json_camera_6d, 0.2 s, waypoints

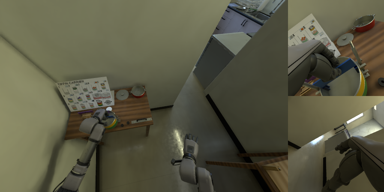R 303 331 656, 45 33 83, 18 -94 28, 96, tips 15 -12 123, 26 105 124, 5 106 125, -16 106 122, -40 102 103. L -295 167 772, 10 45 89, 9 88 -46, 0, tips 15 -40 124, 21 -53 125, 5 -53 125, -12 -43 56, -28 -40 50. Base. Head 12 58. Camera 886, 0 -54 -84
{"right": {"position": [0.303, 0.331, 0.656], "rotation": [-0.876, -0.025, 0.481, 0.181, -0.943, 0.280], "gripper": 0.096, "thumb": [0.015, -0.012, 0.123], "index": [0.026, 0.105, 0.124], "middle": [0.005, 0.106, 0.125], "ring": [-0.016, 0.106, 0.122], "little": [-0.040, 0.102, 0.103]}, "left": {"position": [-0.295, 0.167, 0.772], "rotation": [0.991, -0.128, -0.045, 0.093, 0.883, -0.460], "gripper": 0.000, "thumb": [0.015, -0.040, 0.124], "index": [0.021, -0.053, 0.125], "middle": [0.005, -0.053, 0.125], "ring": [-0.012, -0.043, 0.056], "little": [-0.028, -0.040, 0.050]}, "base": [0.000, 0.000, 0.000], "head": [0.206, 1.004]}

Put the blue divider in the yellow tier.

{"right": {"position": [0.303, 0.330, 0.656], "rotation": [-0.876, -0.025, 0.481, 0.181, -0.943, 0.280], "gripper": 0.096, "thumb": [0.015, -0.012, 0.123], "index": [0.026, 0.105, 0.124], "middle": [0.005, 0.106, 0.125], "ring": [-0.016, 0.106, 0.122], "little": [-0.040, 0.102, 0.103]}, "left": {"position": [-0.296, 0.169, 0.775], "rotation": [0.992, -0.118, -0.031, 0.091, 0.884, -0.459], "gripper": 0.001, "thumb": [0.019, -0.066, 0.112], "index": [0.020, -0.036, 0.117], "middle": [0.005, -0.042, 0.119], "ring": [-0.012, -0.043, 0.056], "little": [-0.027, -0.040, 0.051]}, "base": [0.000, 0.000, 0.000], "head": [0.206, 1.004]}
